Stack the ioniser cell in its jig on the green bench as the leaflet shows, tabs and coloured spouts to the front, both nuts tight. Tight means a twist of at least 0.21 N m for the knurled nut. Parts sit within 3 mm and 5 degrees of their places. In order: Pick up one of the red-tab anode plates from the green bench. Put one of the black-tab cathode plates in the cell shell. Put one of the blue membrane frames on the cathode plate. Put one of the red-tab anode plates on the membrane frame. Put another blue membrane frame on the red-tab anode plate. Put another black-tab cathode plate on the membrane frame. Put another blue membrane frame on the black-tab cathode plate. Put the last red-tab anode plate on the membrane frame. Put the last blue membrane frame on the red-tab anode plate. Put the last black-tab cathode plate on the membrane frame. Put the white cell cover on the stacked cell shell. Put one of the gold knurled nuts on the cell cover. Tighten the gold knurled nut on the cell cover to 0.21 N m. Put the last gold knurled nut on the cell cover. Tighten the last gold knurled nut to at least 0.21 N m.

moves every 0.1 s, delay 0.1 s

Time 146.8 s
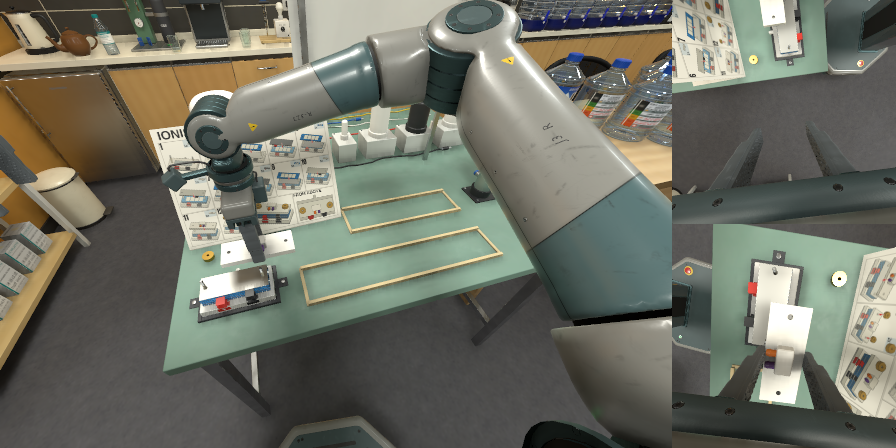C546 R451606335501600500472500596057e534519341 L382556318500600500529500404066e339516251

R472509473
R485508484
hold
hold
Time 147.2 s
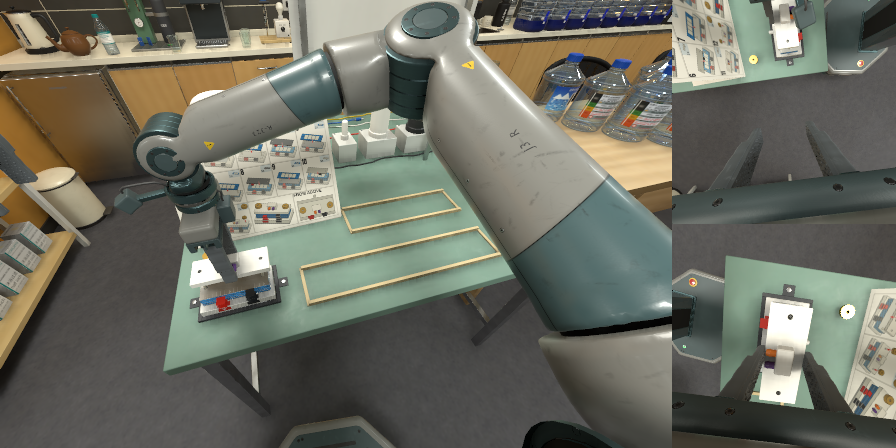C545 R441609325500600500472500596057e522519338 L383556318500600500529500404066e339516251

R500500498
hold
hold
hold
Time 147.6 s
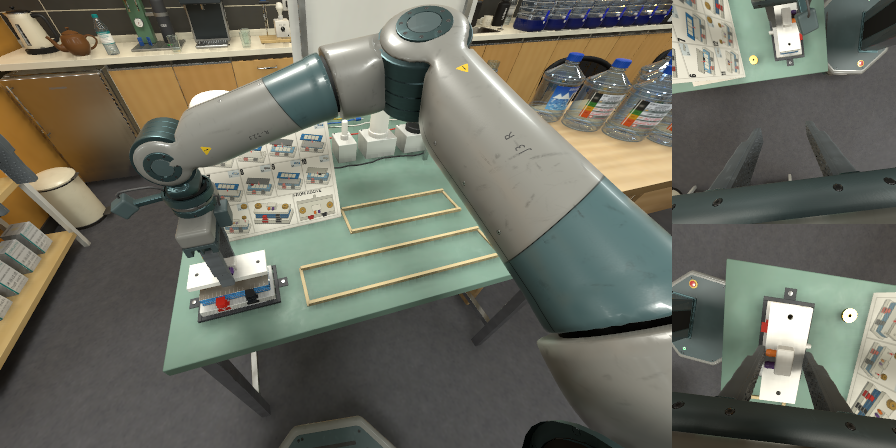C545 R440609325500600500472500596057e522520338 L382556318500600500529500404066e339516251

hold
R502499499
R502501499
R502503499
R502505499
R502506499
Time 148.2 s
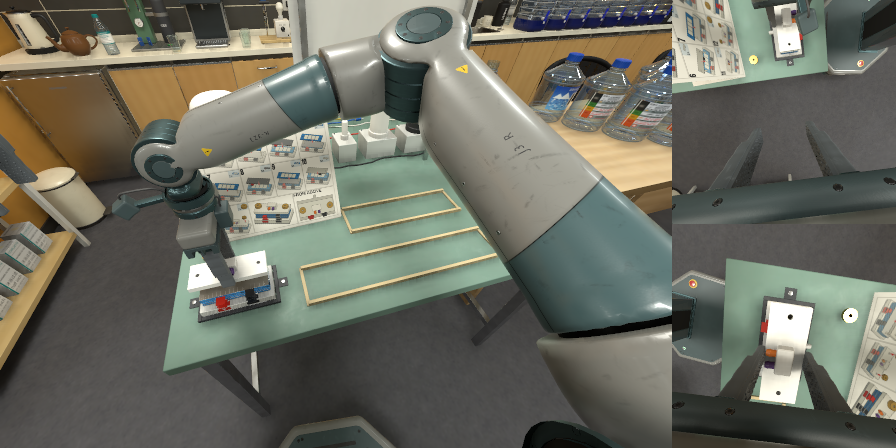C545 R440610325500600500472500596057e522520338 L382556318500600500529500404066e339516251

R502507499
R501506500499500501500
R501506500497500502500
R502505502496500502500
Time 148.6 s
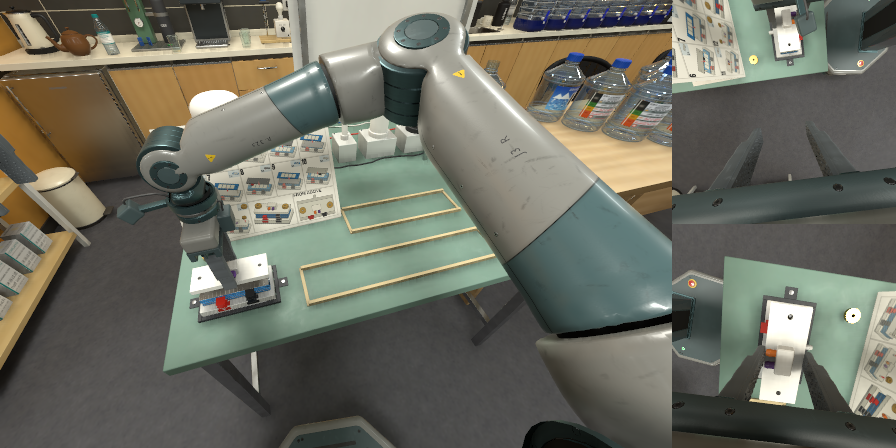C545 R441612325500600500472500596057e522521338 L382556318500600500529500404066e339516251

R502505502496500503500
R502505502
R502506502499500501500
R502507502
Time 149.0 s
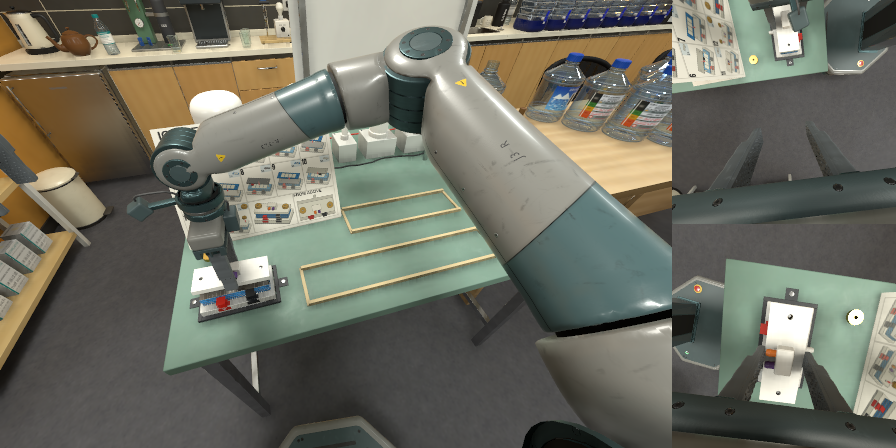C545 R440614325497600495472504596057e524525340 L382556318500600500529500404066e339516251

R502507501
R502506501502500499500
R502505500504500498500
R502505499505500497500
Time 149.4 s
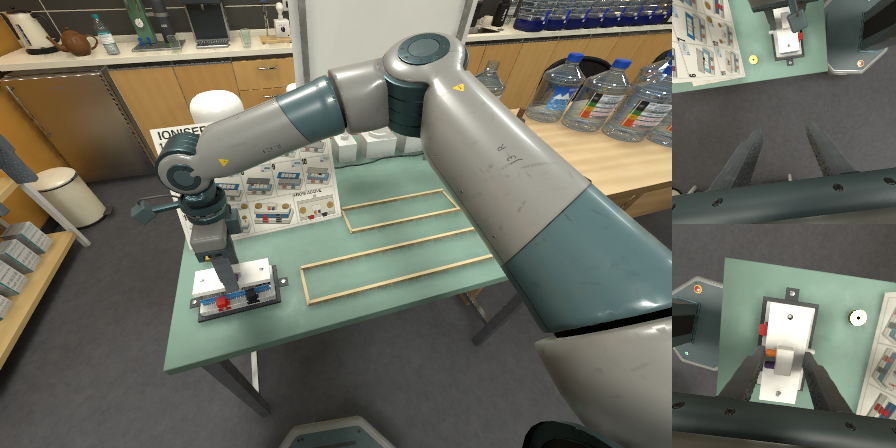C545 R440616325497600495472504596057e524526341 L382556318500600500529500404066e339516251

R501505499505500497500
R501505499
R501504499
hold
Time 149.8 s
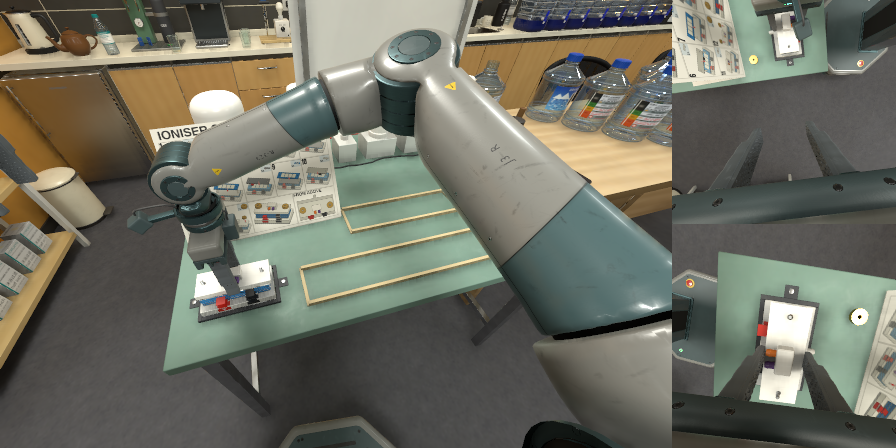C545 R441618325500600500472500596057e521525339 L383556318500600500529500404066e339516251

hold
hold
R501500499500500500511 L501499499500500500474
hold
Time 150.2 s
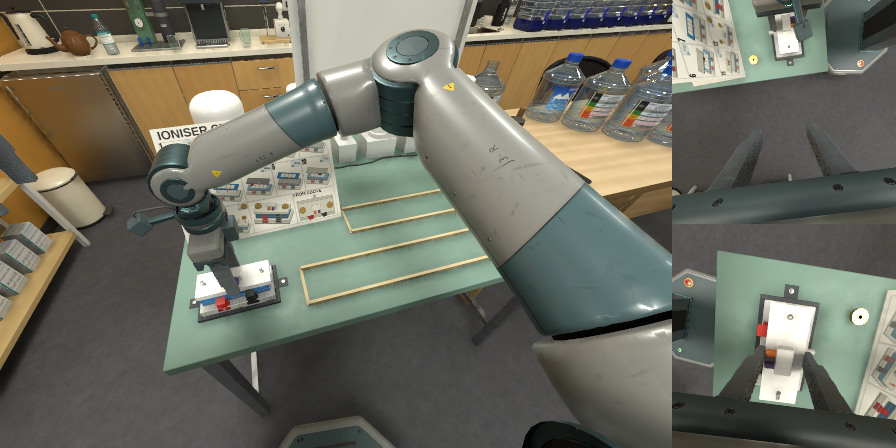C545 R440618325500600500472500596059e521525339 L382556318500600500529500404058e339516251

hold
hold
R501494499 L504502501500498500500
R502484499 L508510504500495500500
R505471499 L513521510500490500500
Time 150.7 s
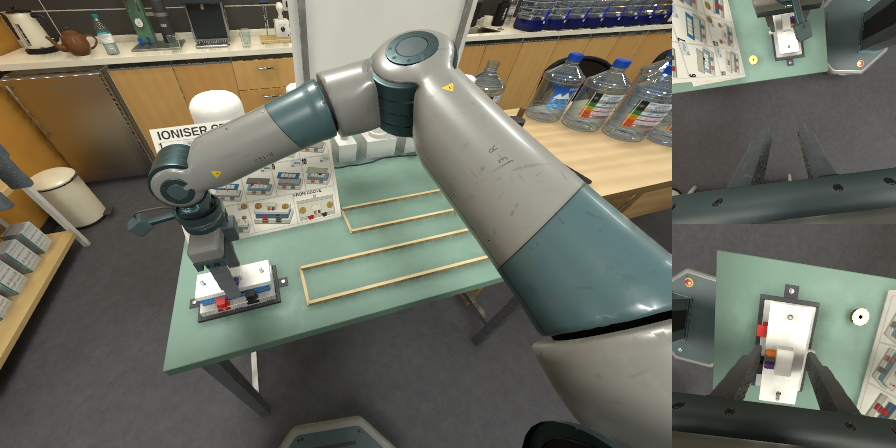C545 R440618325500600500472500596068e521525339 L383556318500600500530500405040e339516252

R513456500 L519534516500485500500
R523446502 L524544520500480500500e506504522
R537443504 L528550523500477500500e507504525
R548444505 L530553525501476501500
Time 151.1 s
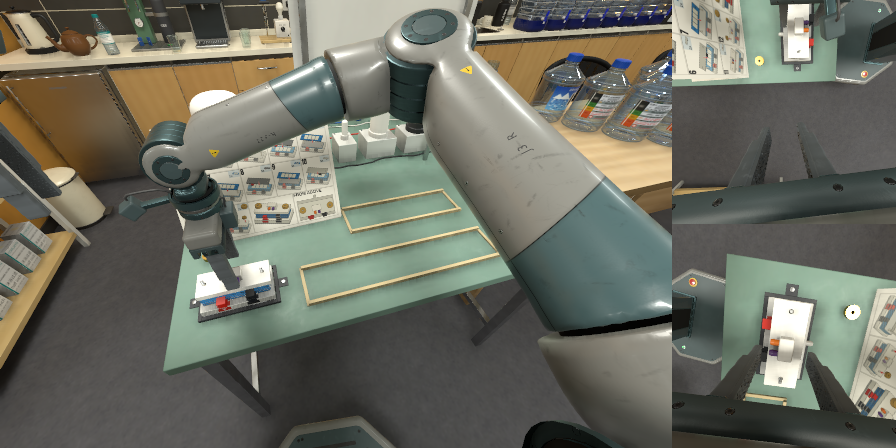C545 R443608325500600500472500596068e525519339 L387564322500600499541499409040e340517255

R557449506 L530554525501475500500
R562452507e563471498 L530555526501475500500
R565455507e566473495 L530555525501475500500
R566456508 L530555525501475500500
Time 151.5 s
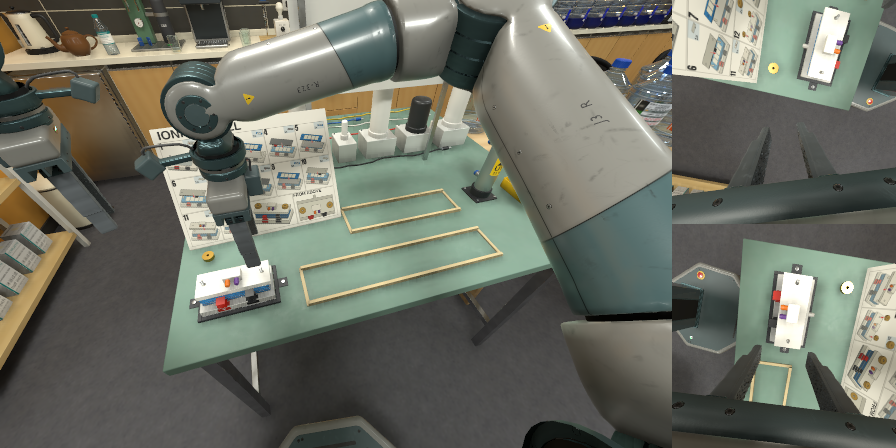C546 R458592327500600500472500596068e541509339 L395581330500600499563500423040e343518264

R566457507 L530555525501475500500
R566457507 L530555526501475500500e519512540
R566457507 L530555526501475500500e521513541
R566456507 L529553525501475499500e522515540
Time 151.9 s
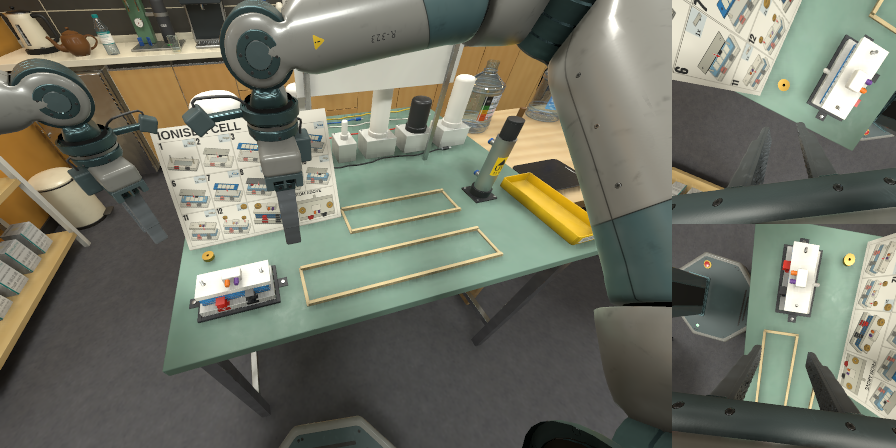C546 R480578330499600500472500596068e567501335 L405600339500600499583500444040e349522279

R567456508 L526550522501476500500e520517536
R565457507 L521544518501478500500e518517531
R564459507 L516537513501484500500e514516524
R557463506 L510527509501489500500e509513516
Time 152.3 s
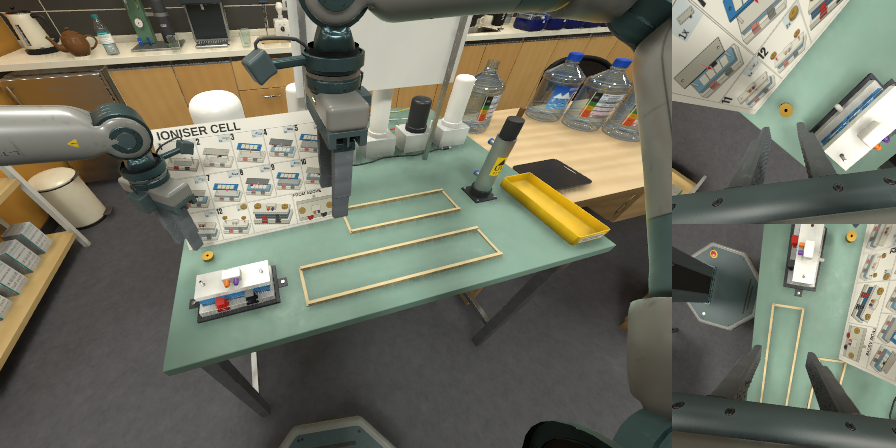C546 R499565333499600500472500596068e586498328 L412615346500600499594500467040e354527289

R547470504 L506516504e505508509
R533478503
R519487501
hold
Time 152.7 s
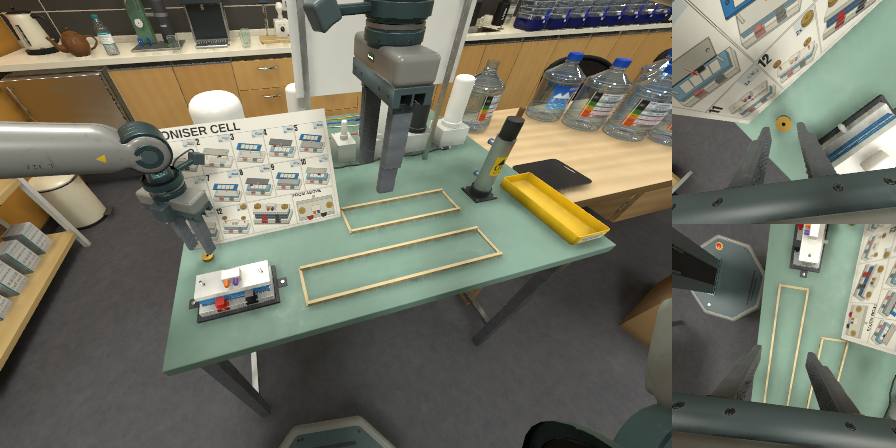C546 R512556335499600500472500596068e597497324 L414621348500600500596500473040e355529291

R504497500
hold
hold
hold
L501506500
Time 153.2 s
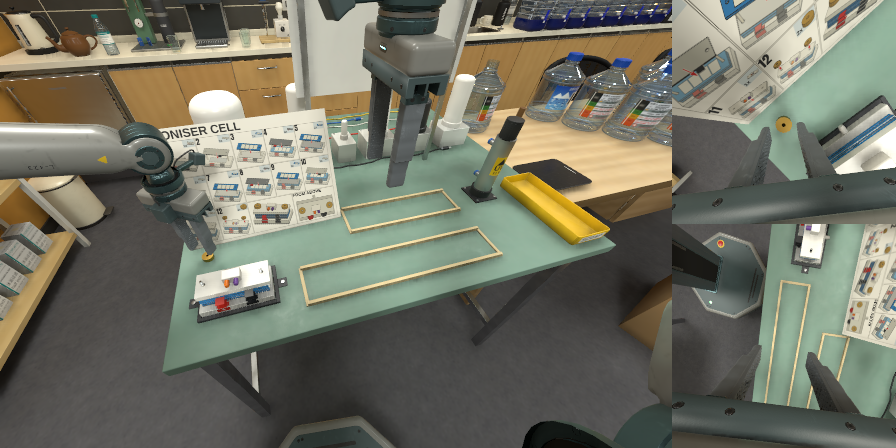C546 R514555335500600500472500596068e597497323 L414621348500600500596500473040e355529291

L501513501501500499500
L501520501
L501522501
L501519500
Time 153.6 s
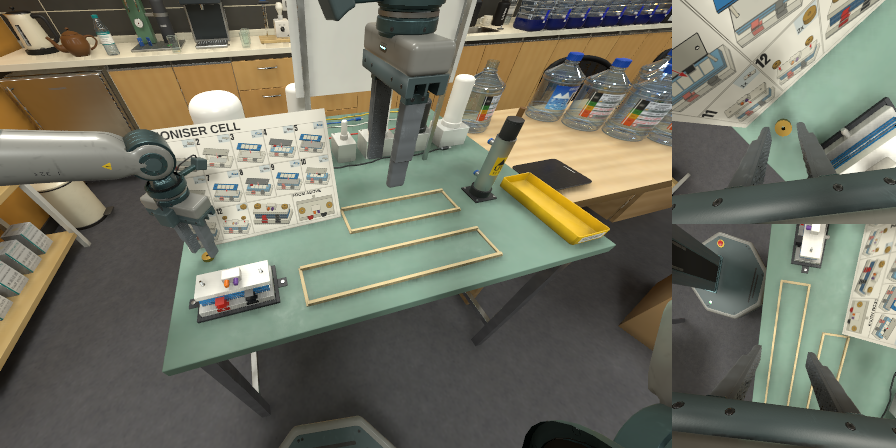C546 R514555335500600500472500596068e597497323 L414626348500600500596500473040e355531292

L501515500500500500500
hold
hold
L500501499
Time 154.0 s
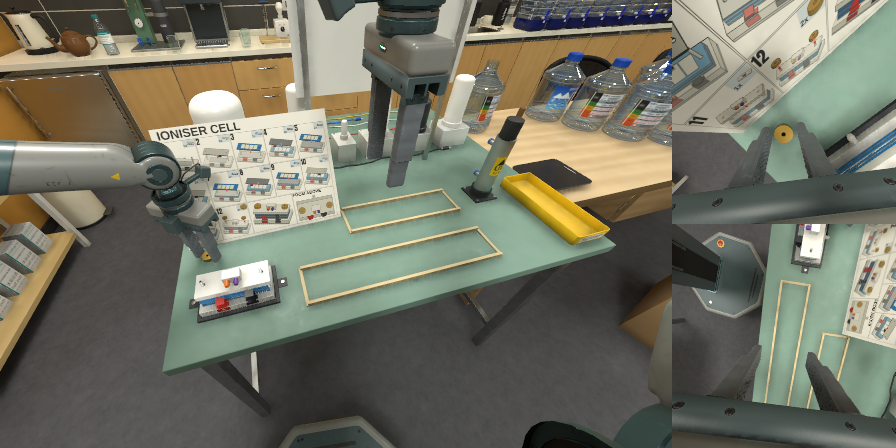C546 R514555335500600500472500596068e597497323 L414629349500600500596500473040e356533293

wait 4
L501499499
L501499499500500500476
hold
hold
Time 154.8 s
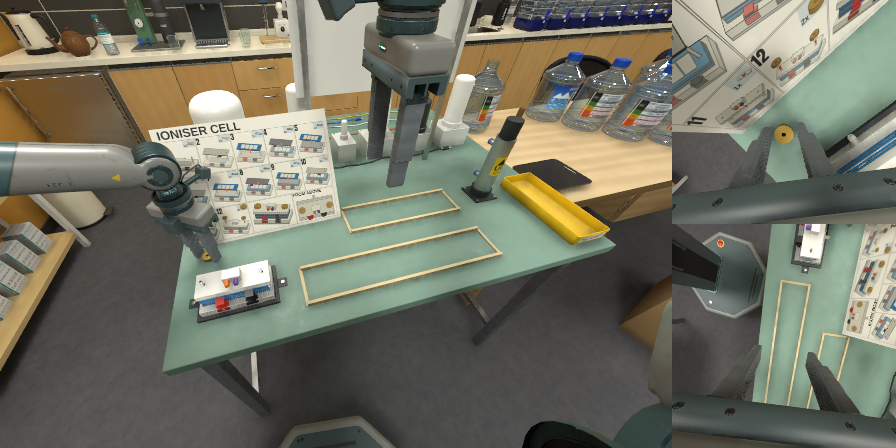C546 R514555335500600500472500596068e597497323 L414630349500600500596500473028e356534293

hold
L500493499500498500500
L500483499500495500500
L502468498500485500500
L506452497500471500500e503473495
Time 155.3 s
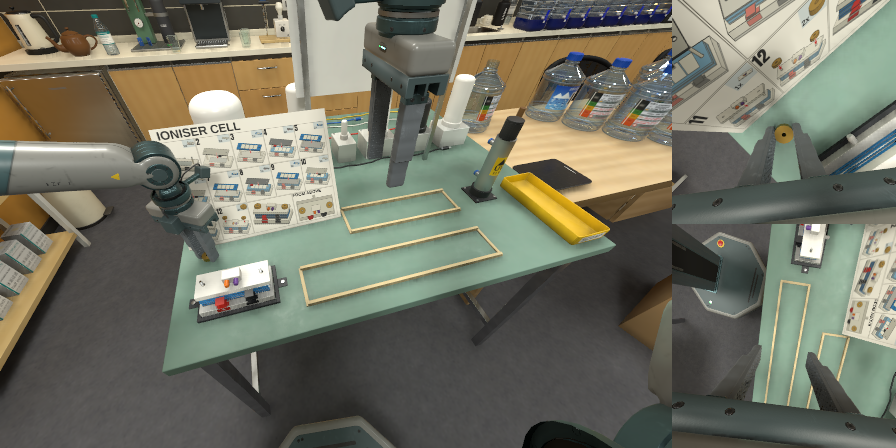C546 R514555335500600500472500596068e597497323 L414628348501600500597500476027e355532292

L515444492500456500500e507464496
L527444486500445500500
L542455479499440500500
L555469473499439500500
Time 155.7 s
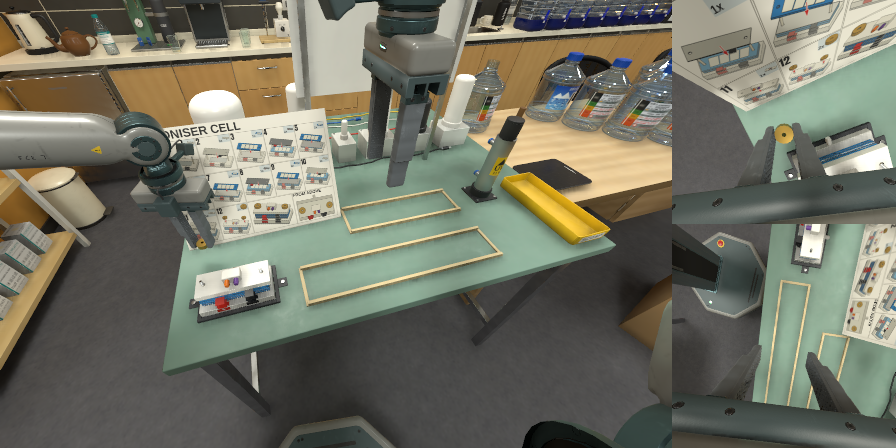C546 R514555335500600500472500596068e597497323 L419612346501600501598499519027e358521291

L564482469499441500500e535471523
L569490466499443500500e541472527
L569495466499444500500e546472528
L567498466499444499500e548474527
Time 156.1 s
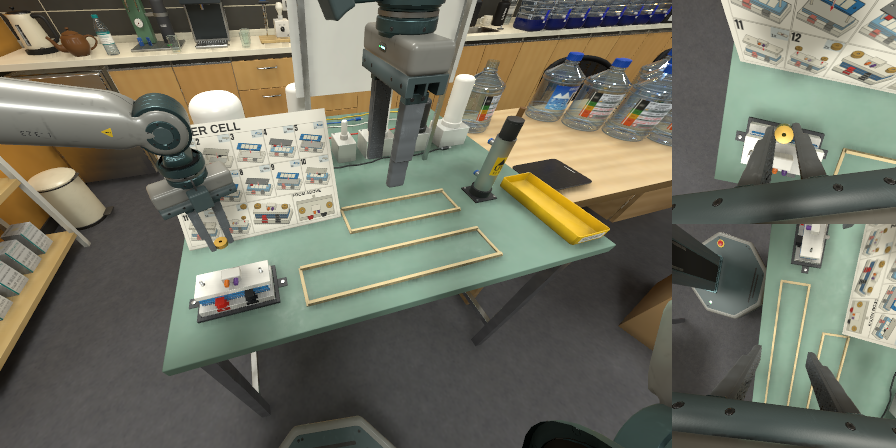C546 R514555335500600500472500596068e597497323 L437606338500600501569500573027e369512298

L558502470500449499500
L545506476500460499500
L529507484500473499500
L516506491
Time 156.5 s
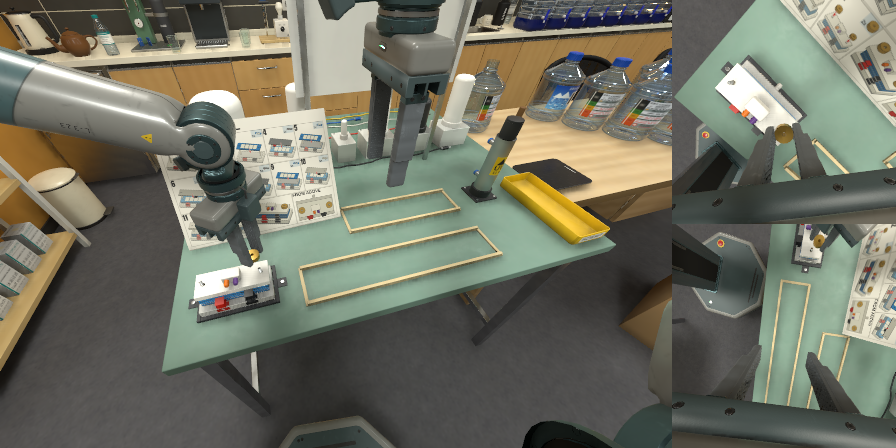C546 R514555335500600500472500596068e597497323 L454607330500600501525499597027e381506305

hold
hold
hold
hold
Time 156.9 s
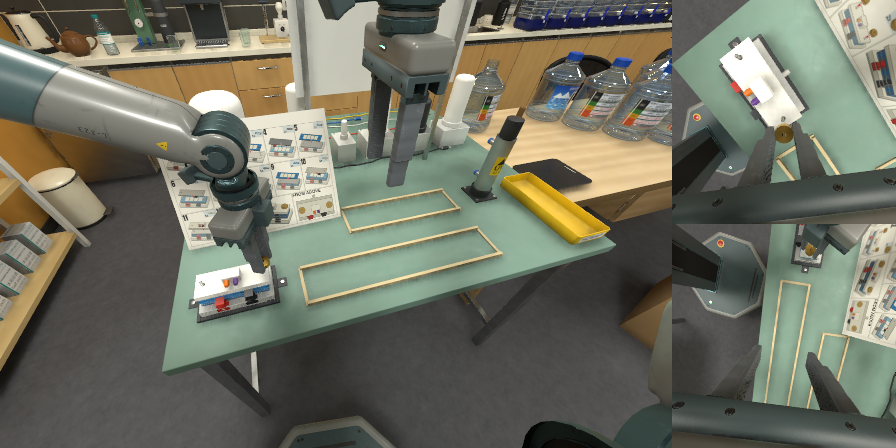C546 R514555335500600500472500596068e597497323 L457608328500600500517499599027e382506306

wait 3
L499499499
hold
hold
L498500499
L496500500
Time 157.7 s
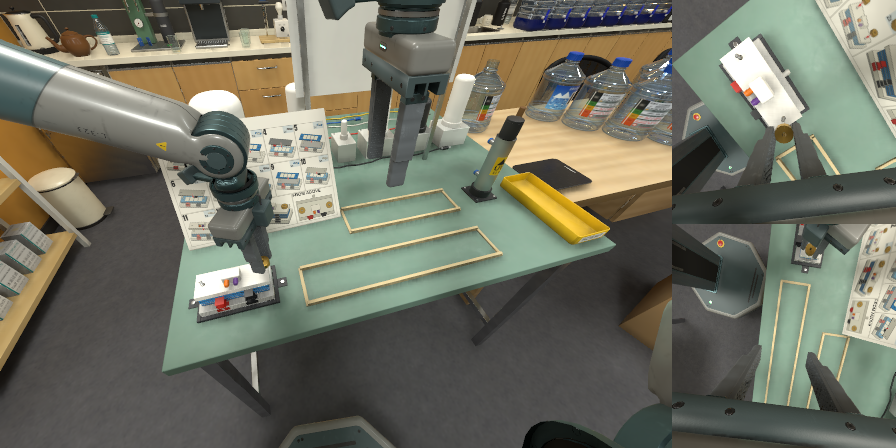C546 R514555335500600500472500596068e597497323 L457608328500600500517499599027e382506306

L494501500
L493501500
L493501500
L493501500499500501500
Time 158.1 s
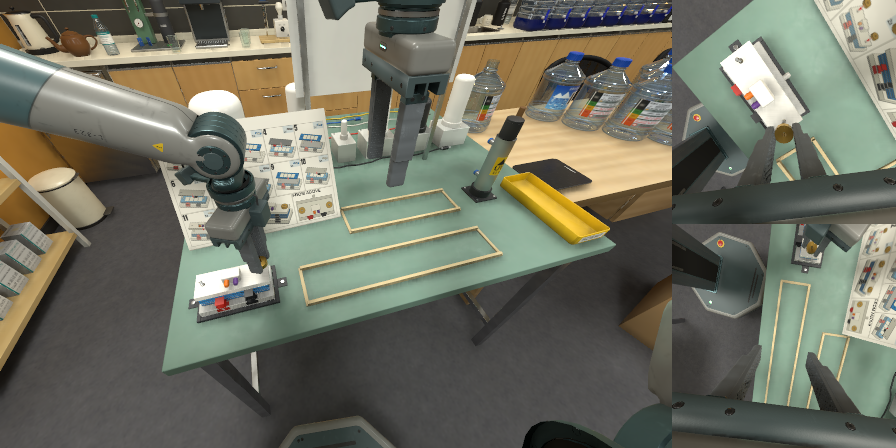C546 R514555335500600500472500596068e597497323 L455609329501600500517499599027e381507305

L494502500
L496503500
L498505500
L499506499
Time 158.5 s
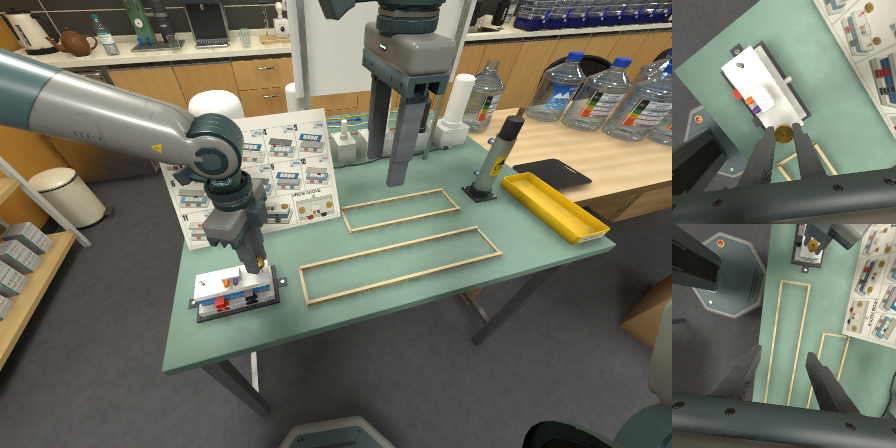C546 R514555335500600500472500596068e597497323 L454610329500600499517501599027e380508305

L500506499
L500506499
L500506499
L500507499
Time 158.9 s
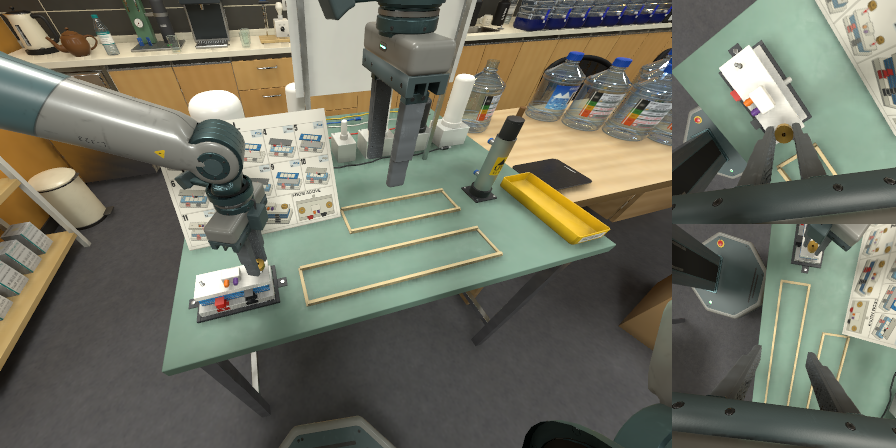C546 R514555335500600500472500596068e597497323 L453612329500600499517501599027e380509306

L500507499
L500507499
L500506499
L500506499
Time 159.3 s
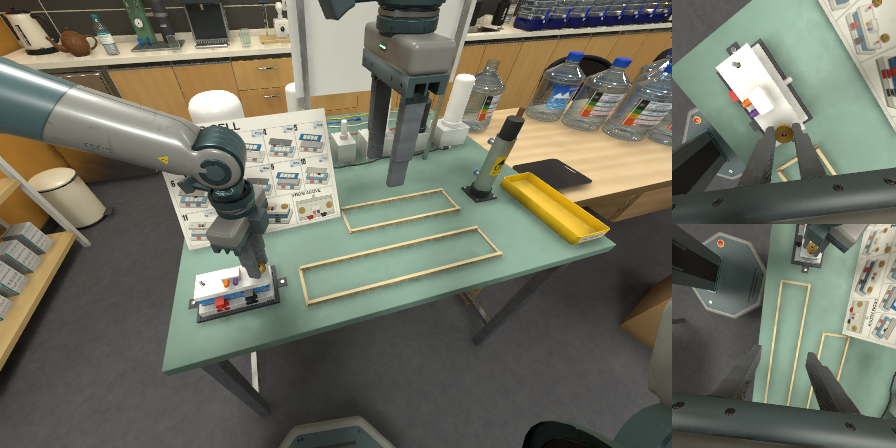C546 R514555335500600500472500596068e597497323 L454614329500600499517501599027e380510307

L500499499
hold
hold
hold
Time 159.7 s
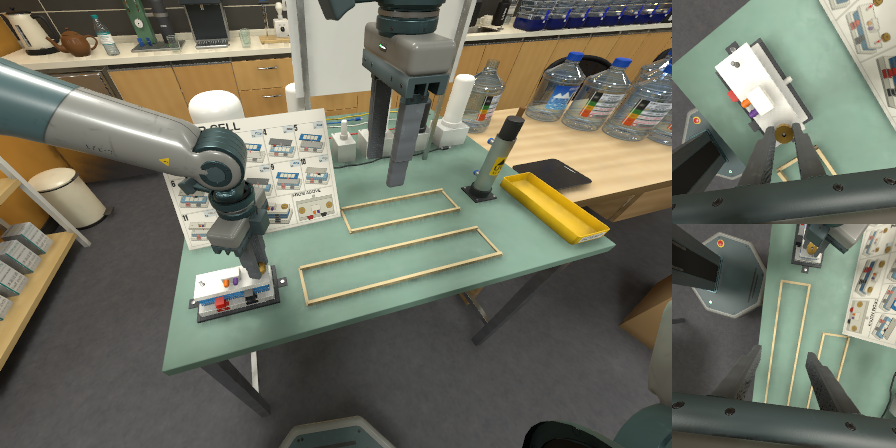C546 R514555335500600500472500596068e597497323 L454614329500600500517501599027e380511307

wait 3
L500499499500510500500
L500500499500525500500
L500501499500540500500
L500501499500548500500
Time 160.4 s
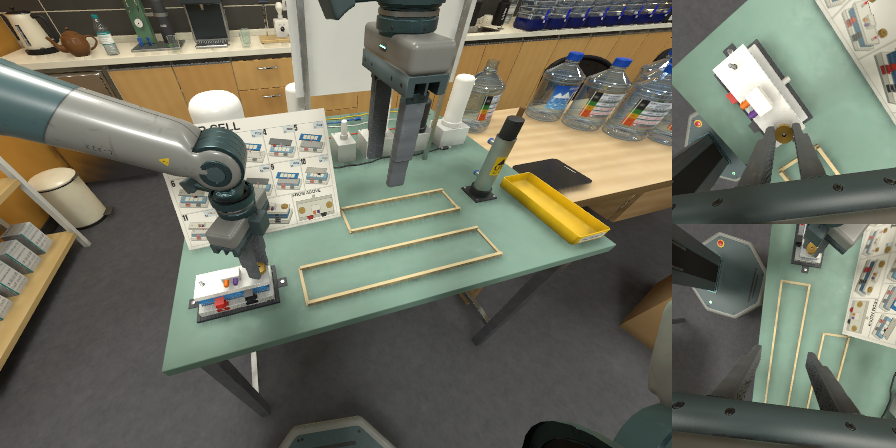C546 R514555335500600500472500596068e597497323 L454614329500600500529500596027e380512307

L500500499500552500500
L500501499500554500500
L499501499500555500500
L499501498500555499500
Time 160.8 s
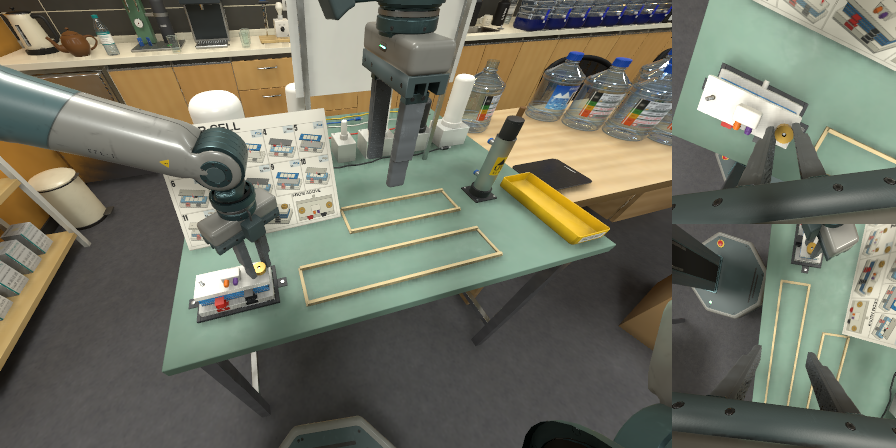C546 R514555335500600500472500596068e597497323 L454614329499600500574501567027e378515307

L499501498500554500500
L499501498500554500500
L499500498500554500500
L499501498499555500500
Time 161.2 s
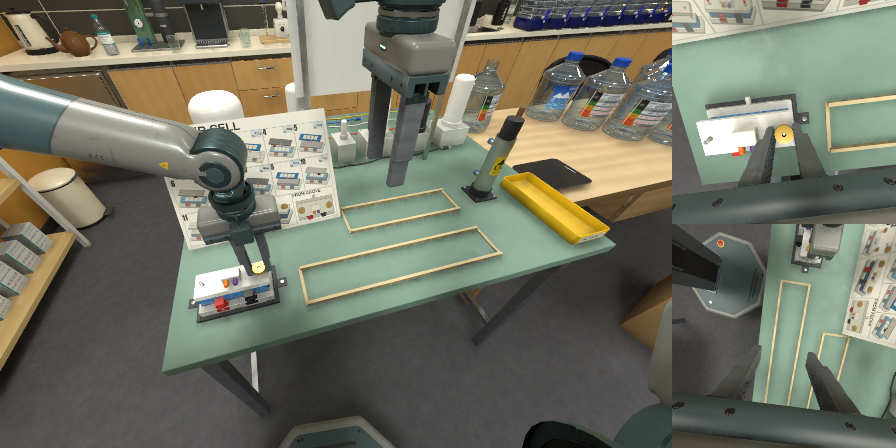C546 R514555335500600500472500596068e597497323 L454614329500600500599500517027e377519308

L499501498499555500500
L499501498499555500500
L499501498500554500500
L498501498500554500500
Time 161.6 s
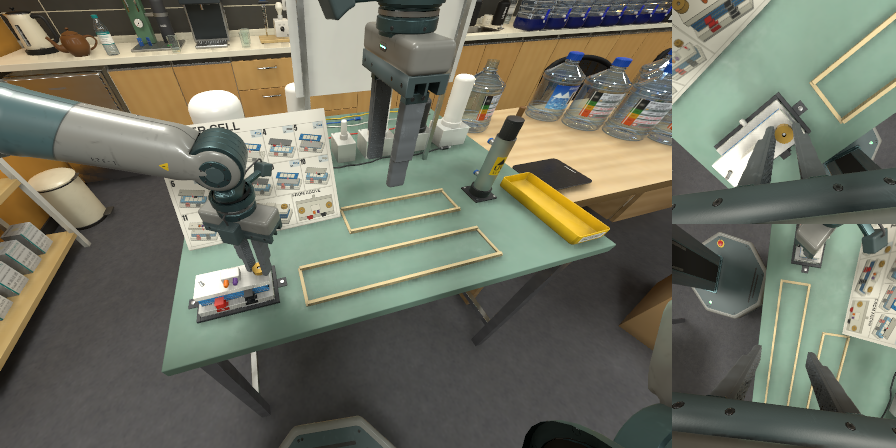C546 R514555335500600500472500596068e597497323 L454614329500600500592500461027e375522308

L498501499500554500500
L499501499500555500500
L499501499500555500500
L499501499500555500500
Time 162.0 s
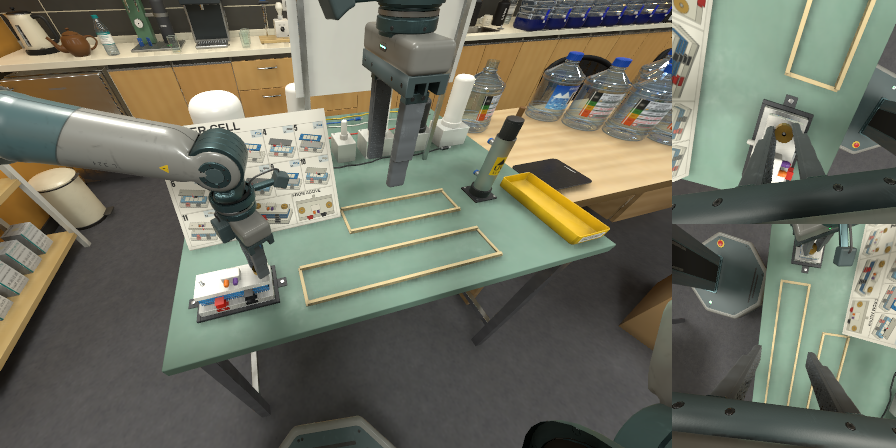C546 R514555335500600500472500596068e597497323 L454615329500600500562500422025e375524308

L499501499500554500500
L499501499500554500500
L499501499500554500500
L498501499500555500500
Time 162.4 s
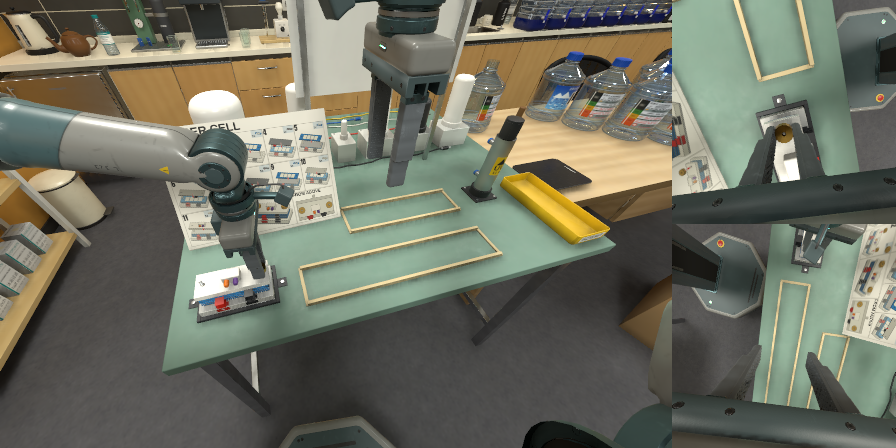C546 R514555335500600500472500596068e597497323 L454615329500600500510500400025e374527309

L498500499500555500500
L498501499500555500500
L499501499500554500500
L499501499500554500500
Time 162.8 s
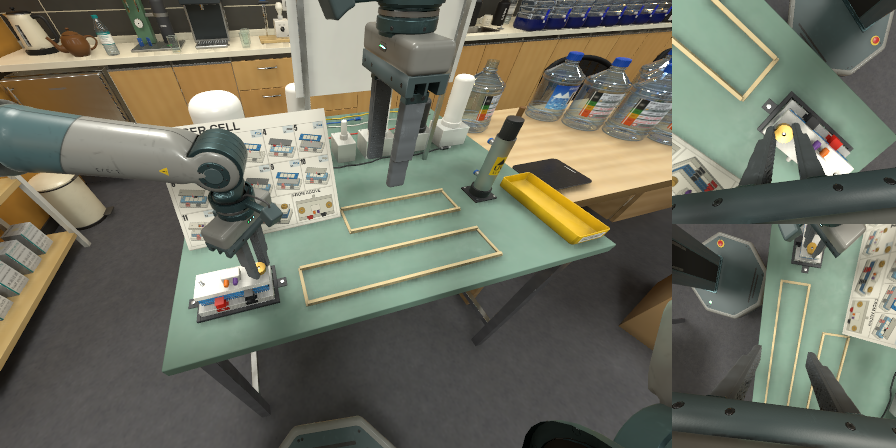C546 R514555335500600500472500596068e597497323 L454615329500600500448500414025e373531309

L499501499500554500500
L499500499500555500500
L499501499500555500500
L499501499500555500500
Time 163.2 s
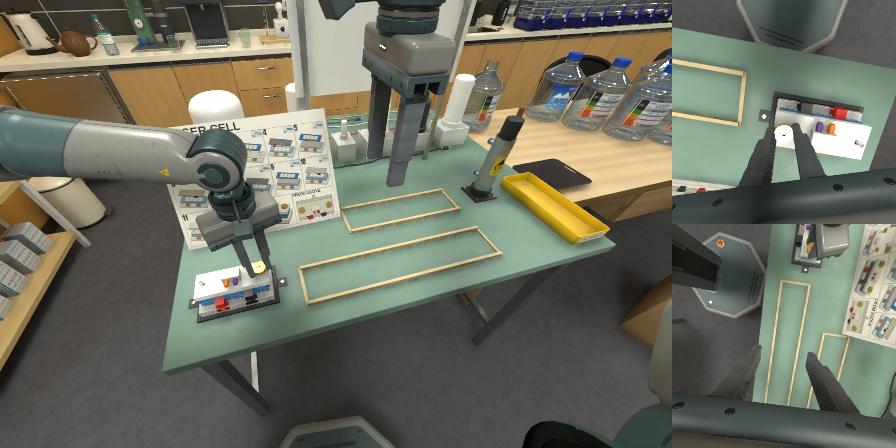C546 R514555335500600500472500596068e597497323 L454615329500600500414500449025e372533309

L499501499500554501500
L499501499500554501500
L499501499500554500500
L499501499500555500500
